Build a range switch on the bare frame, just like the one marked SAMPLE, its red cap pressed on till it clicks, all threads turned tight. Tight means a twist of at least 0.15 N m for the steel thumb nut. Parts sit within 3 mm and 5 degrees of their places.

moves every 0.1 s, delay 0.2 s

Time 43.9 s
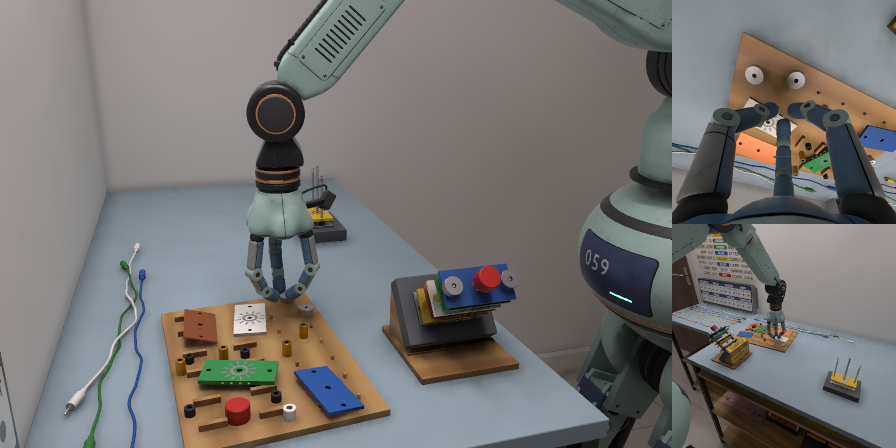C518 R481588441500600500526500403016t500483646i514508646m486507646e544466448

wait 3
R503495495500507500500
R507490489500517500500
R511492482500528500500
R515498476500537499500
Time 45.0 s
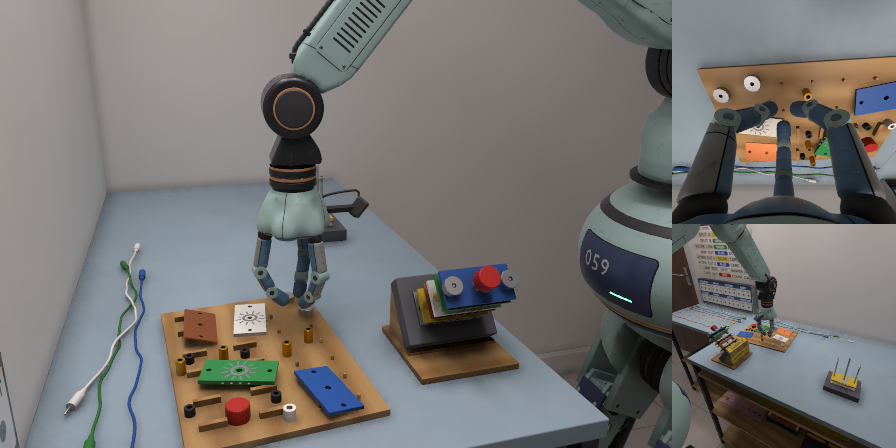C518 R488586430500600500470500404018t500483647i514508647m486508646e548461442

R503507495500509499500
R501503499500503500500
hold
hold
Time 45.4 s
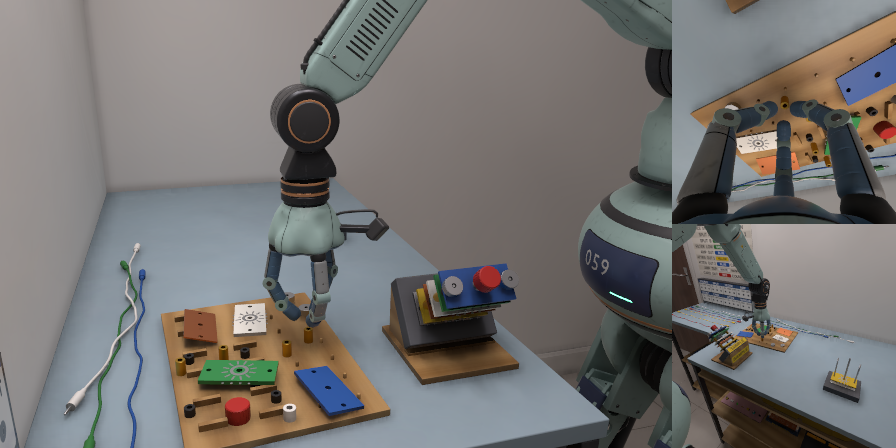C518 R491588425500600500442500418018t500483647i514508647m486508646e548462438

R500500500
hold
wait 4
R500506500
R500513500
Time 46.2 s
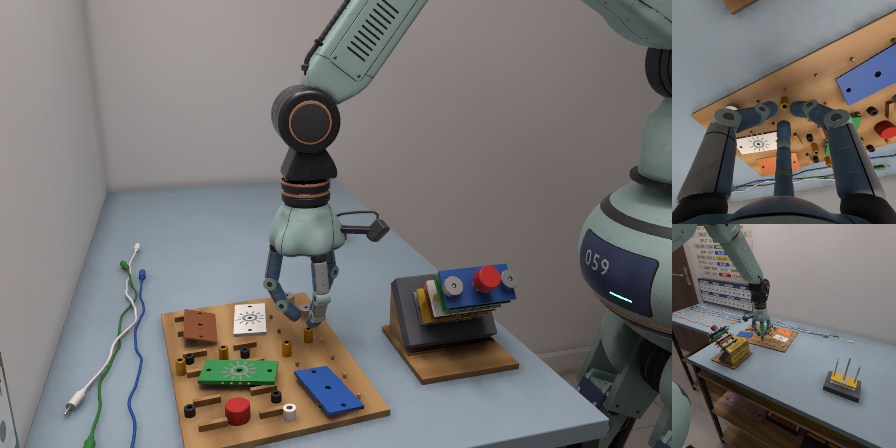C518 R491588425500600500442500418018t500483647i514508647m486508646e548462438

R500515499
R500513499
R500508500
hold
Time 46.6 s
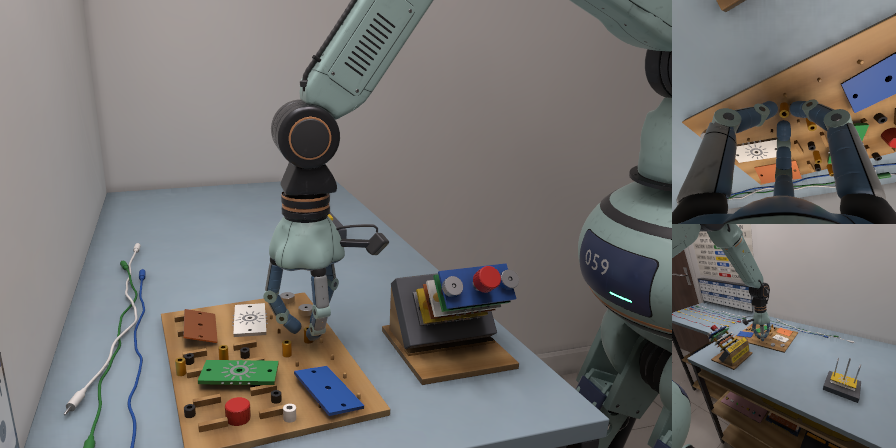C518 R491594424500600500442500418018t500483647i514508647m486508646e546466438

hold
R500500500t500505500i495497500m504498501
hold
Rt500505500m504498500
Rt500505500i495497500m506497500
